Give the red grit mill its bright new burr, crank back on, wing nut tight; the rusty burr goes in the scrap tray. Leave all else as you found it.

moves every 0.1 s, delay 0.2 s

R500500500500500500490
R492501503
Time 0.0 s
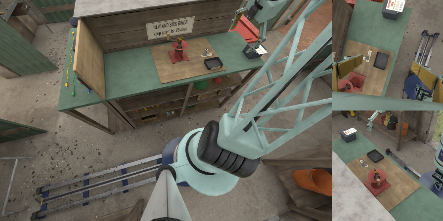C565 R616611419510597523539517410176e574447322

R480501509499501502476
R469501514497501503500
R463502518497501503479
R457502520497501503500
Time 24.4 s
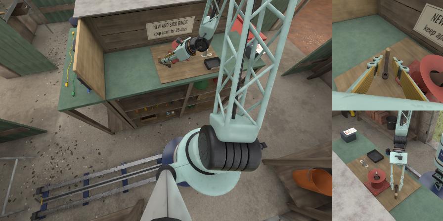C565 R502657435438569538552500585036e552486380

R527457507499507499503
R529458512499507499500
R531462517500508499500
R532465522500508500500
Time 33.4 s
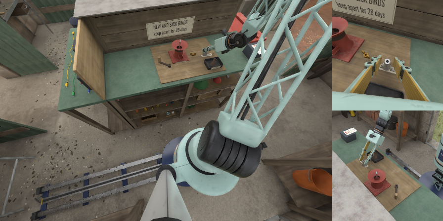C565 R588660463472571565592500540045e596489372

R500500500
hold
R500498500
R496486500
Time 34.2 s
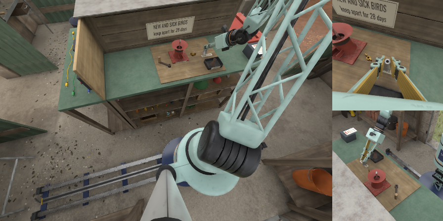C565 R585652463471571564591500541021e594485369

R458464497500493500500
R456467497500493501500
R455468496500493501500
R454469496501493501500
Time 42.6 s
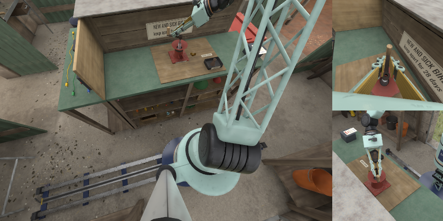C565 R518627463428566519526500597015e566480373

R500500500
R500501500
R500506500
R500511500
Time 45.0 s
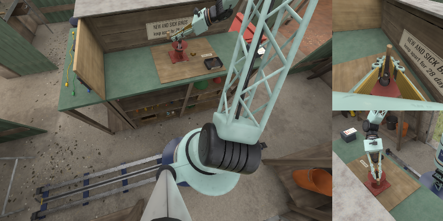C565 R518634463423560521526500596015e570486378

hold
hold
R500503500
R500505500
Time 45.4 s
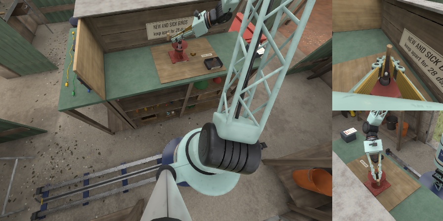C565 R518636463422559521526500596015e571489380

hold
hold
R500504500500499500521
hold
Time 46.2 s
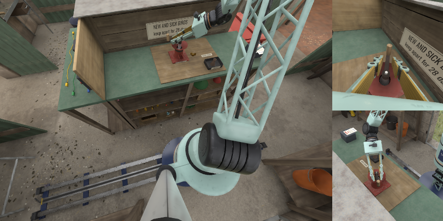C565 R518638463422558521526500597037e571490382

R502493499500500499500
R506481499499500499500
R513473497496498496500
R521474497492496491500
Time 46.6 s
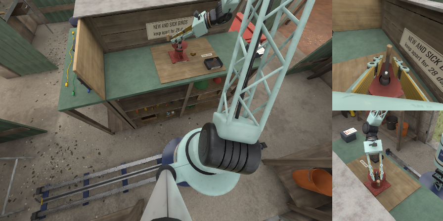C565 R519636463422559521526500597037e571489381

R527481498489494487500
R533488500489494485500
R536498501490494484497
R537506501491495483500
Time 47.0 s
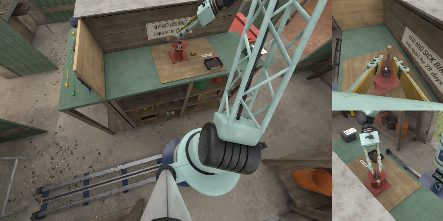C565 R528626462429570509521508597037e571482374

R537513502493496482500
R535518503494497481500
R533523502496498480500
R530528503498498480500
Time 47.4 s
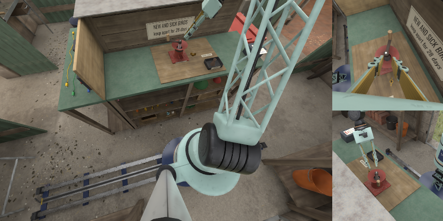C565 R543629462447585496517516597034e570483375

R527531502500499479500
R524534502501499479500
R518537501503499479500
R513541502506499479500
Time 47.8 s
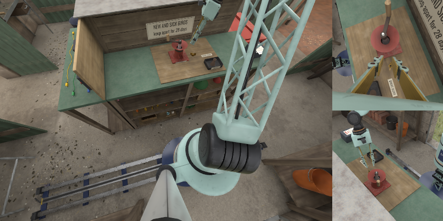C565 R556640463471595492520514597034e566486378

R508538501507499481500
R503531501506499486500
R501520501504500492500
R500509500502500496500
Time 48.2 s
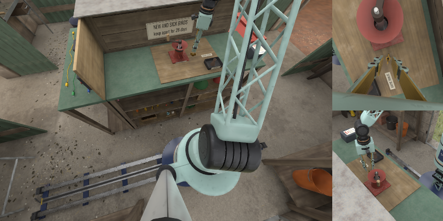C565 R561656463495600498521503598034e559488382

hold
hold
R500510499
R500517499500499500500
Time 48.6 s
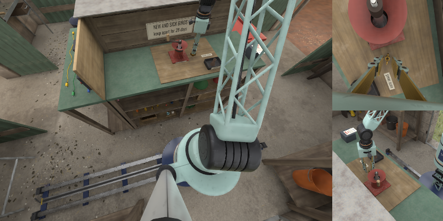C565 R561660463500600500521500598033e555489383

R500515500
hold
hold
hold
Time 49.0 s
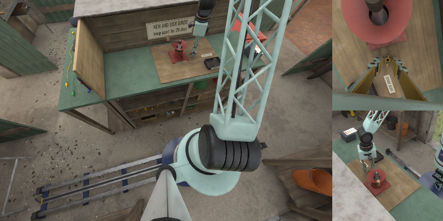C565 R561665463500600500520500598033e555492385

R500500500500500500467
hold
hold
hold
hold
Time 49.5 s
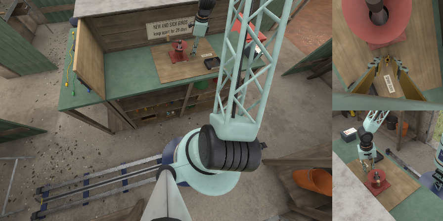C565 R561664463500600500520500598032e555492385

hold
hold
hold
R500498500
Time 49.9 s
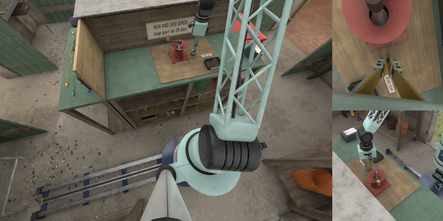C565 R561664463500600500520500598005e555492385

R500488500500497500500
R499475500500492500500
R497467499500482500500
R495466499499474499500
R492467499499471499500
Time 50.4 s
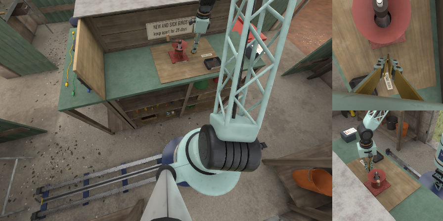C565 R560657463500600501511499599005e555489382

R489467499499470500500
R485468499499470500500
R482470499499470500500
R478473498499470500500
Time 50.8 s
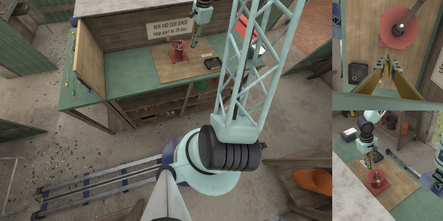C565 R556642463500600500463500593005e551479374

R476476498500470501500
R474479497500470501500
R472480497499470501500
R470482497499470500500
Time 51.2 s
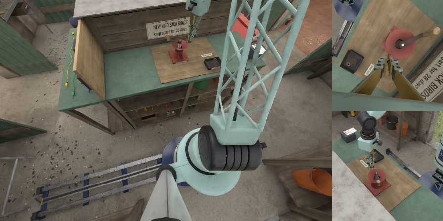C565 R547632462500600501431500572005e547475370

R470484496499471500500
R470487497500473501500
R473492498500477501500
R483500498500487501500
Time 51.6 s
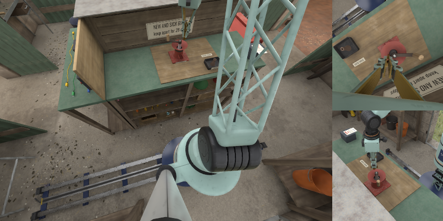C565 R533624460501600500405501531005e539471365

R493507499
R499507500
hold
R500500500500500500500
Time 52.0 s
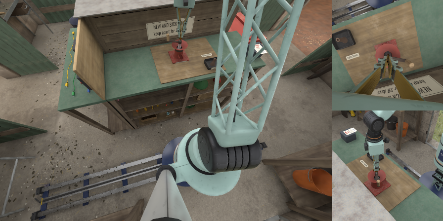C565 R529625460500600500402500520005e537471365

hold
hold
R500502500
R500505500
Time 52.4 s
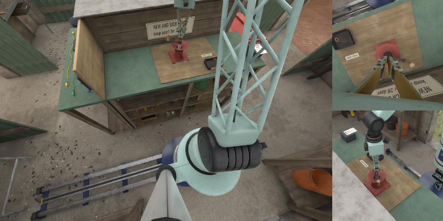C565 R529626460500600500402500520005e537472365

R500507500
R500506500500503500500
R500504500500517500500
R500502500500532500500
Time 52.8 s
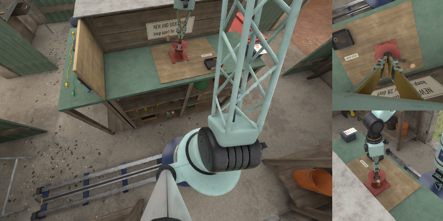C565 R528628460500600500402500521005e537472366

R500502500500539500500
R500502500500541500500
R500502500500542500500
R500502500500542500500
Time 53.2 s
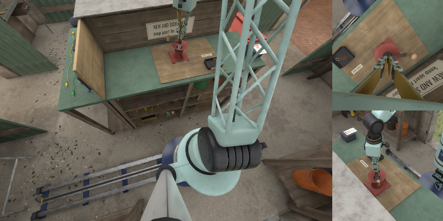C565 R528628460500600500421500561005e537473366

R500502500500542500500
R500502500500542500500
R500502500500542500500
R500502500500541500500
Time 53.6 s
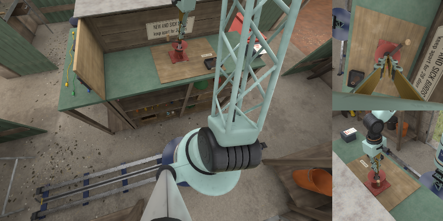C565 R528628460500600500470500595005e537473366

R500500500500531500500
R500498500500515500500
R500497500
hold
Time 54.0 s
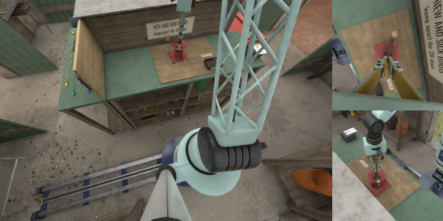C565 R528628460500600500519500598005e537472366

hold
R500498500500500500510
R501498500500500500508
R501493500
R501487501
R502487504
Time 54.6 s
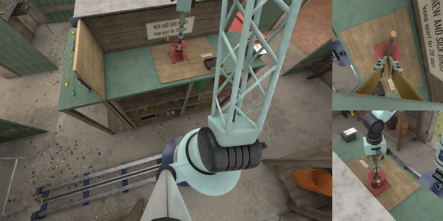C565 R528628460500600500520500598005e537472366

R505492510
R508499516
R510506519500500500486
R507512513
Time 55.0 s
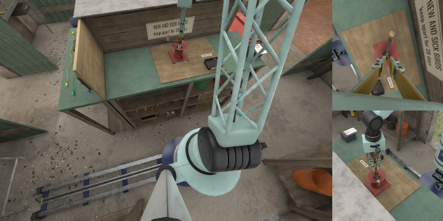C565 R530623462500600500520500598014e538472365

R504513503500499500500
R510509488501492500500
R517506477501485500500
R510501468501482500500
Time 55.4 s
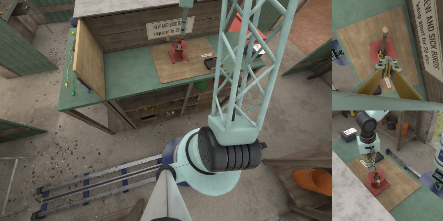C565 R533627467500600499518501598000e540475370

R492499467500482500500
R474500473499481499500
R465499487499481499500
R463501505498481500500
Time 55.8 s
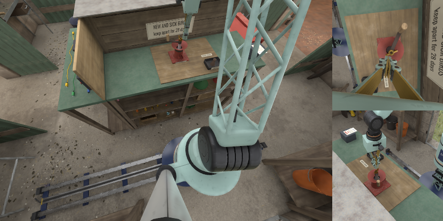C565 R534628454499600501493499600000e539469362

R470500520498482500500
R486501532499482500500
R502501535500482501500
R521501530500481502500
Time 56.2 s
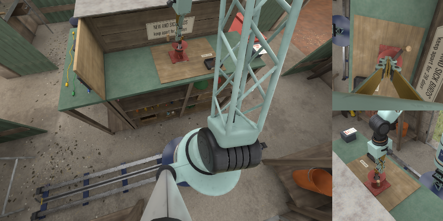C565 R522628456501600500469500595000e533471364

R533501520501481501500
R537500503502482501500
R532500486502482501500
R520499471501482500500
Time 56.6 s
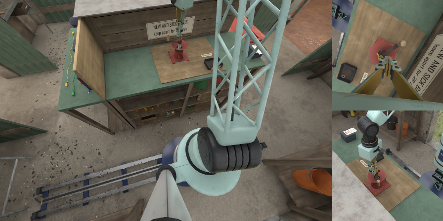C565 R530629468500600499441501581000e538477371

R504499464501481499500
R484500466500481499500
R472500474499482499500
R465500492499482499500
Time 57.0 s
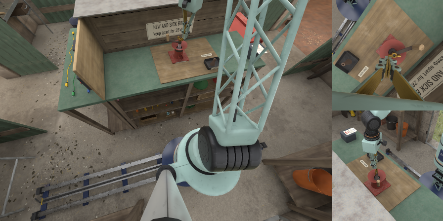C565 R536629458499600501424499565000e541471365

R466500509499482499500
R476501526499481500500
R490502536499481501500
R509501537500482501500
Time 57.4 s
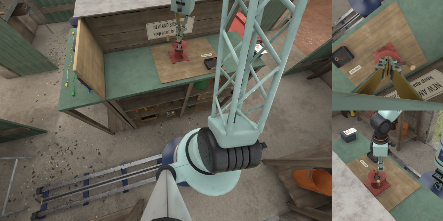C565 R524628454501600501409500542000e534469362

R523501530500482501500
R532500513501481501500
R535500496502482501500
R528499477502482501500
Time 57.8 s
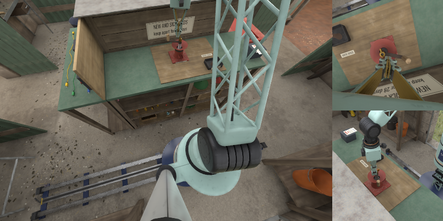C565 R527629468500600498401501512000e537478372

R516500466501482500500
R498500463500482499500
R483499468500481499500
R470500483499481499500
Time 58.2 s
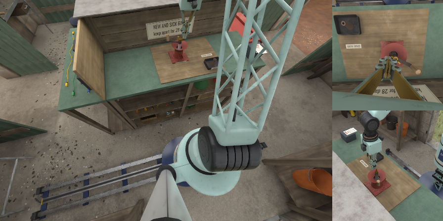C565 R536629460499600500401499489000e541473367

R464501499498482499500
R468501518498482500500
R478501531499482500500
R495500536499482501500
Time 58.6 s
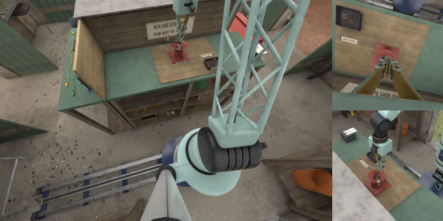C565 R526629453500600501407501462000e535469362

R508501534500482501500
R512501522501489501500
hold
hold
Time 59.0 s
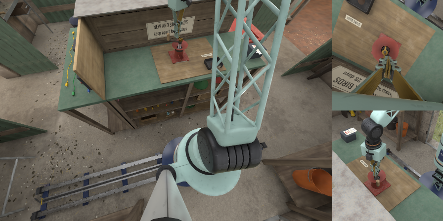C565 R523629467501600499422500437000e534478372

hold
R516500500501493500500
R531500498500485500500
R536500487500481500500
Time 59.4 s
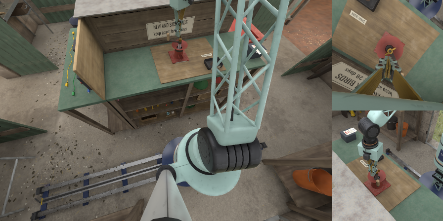C565 R524629468500600500423500437000e534478372

R528500475500481500500
R512499466500482500500
R495499466500482499500
R476500474499481499500
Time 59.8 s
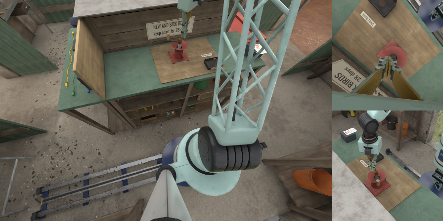C565 R536630463499600500440500420000e541474368

R466500487499481499500
R466501507498481499500
R471500518498483500500
R484493518499489501500
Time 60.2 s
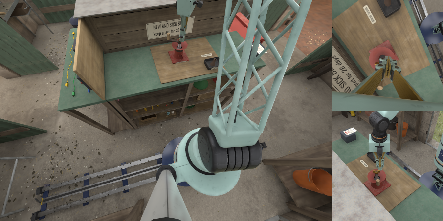C565 R529629453500600502464502407000e537468361

R497486509
R514486505
R525494508500500501532
R520499507
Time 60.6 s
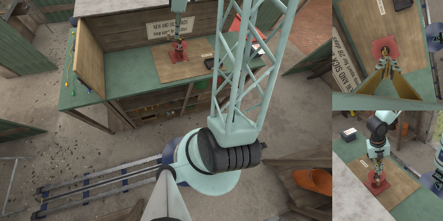C565 R522626458501600500480500402000e533471364

hold
hold
hold
hold
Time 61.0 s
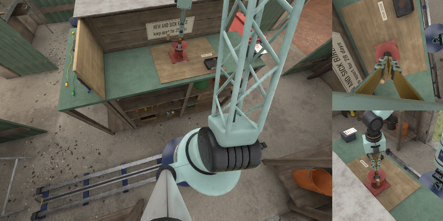C565 R529625460499600500481499402008e537471365

R500501500
R500508500
R500514500
R500513500
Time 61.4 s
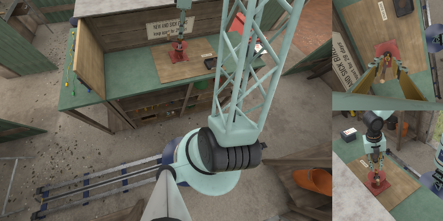C565 R528625460500600500480500402032e537471365

R500506500
R500501500
R500500500500500500468
hold
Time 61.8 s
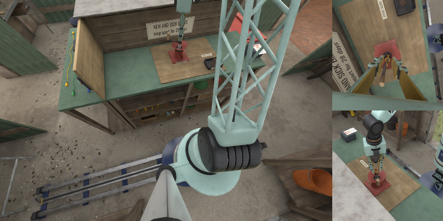C565 R529629460500600500480500402032e537473367

R500500500
hold
hold
hold
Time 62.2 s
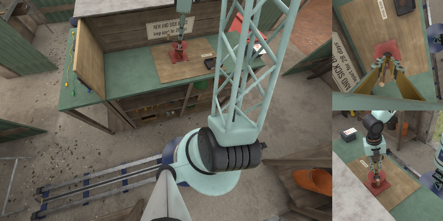C565 R529629460500600500480500402009e537473367

R500500500500503500500
R500500500500517500500
R500500500500533500500
R500500500500541500500
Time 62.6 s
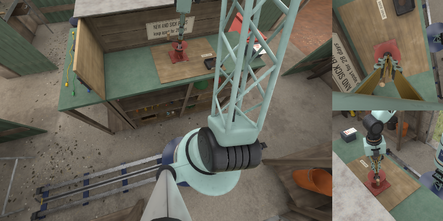C565 R529629460500600500476500403005e537473367

R500500500500542500500
R500500500500541500500
R500500500500541500500
R500500500500542500500
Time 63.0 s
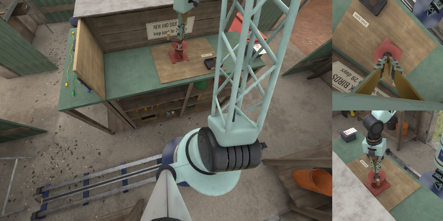C565 R529629460500600500422500438005e537473367

R500500500500542500500
R500500500500542500500
R500500500500542500500
R500500500500542500500
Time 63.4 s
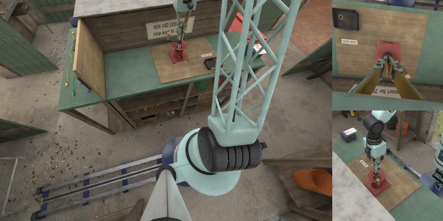C565 R528629460500600500400500494005e537473367

R500500500500541500500
R500500500500540500500
R500500500500536500500
R500500500500530500500
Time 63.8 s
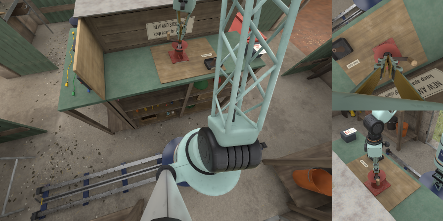C565 R528629460500600500414500552005e537473367

R500500500500519500500
hold
hold
hold
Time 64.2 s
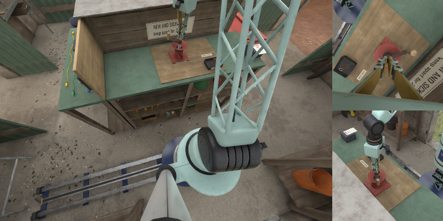C565 R528629460500600500430500572005e537473367

R501500500500503500528
hold
hold
hold
hold
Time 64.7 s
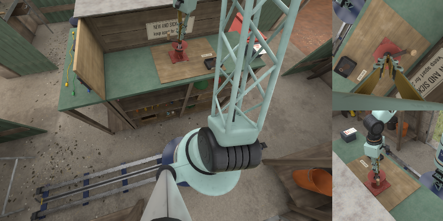C565 R529629460500600500431500573015e537473367

hold
R499493500
R499482500500500502500
R500473498502500506514
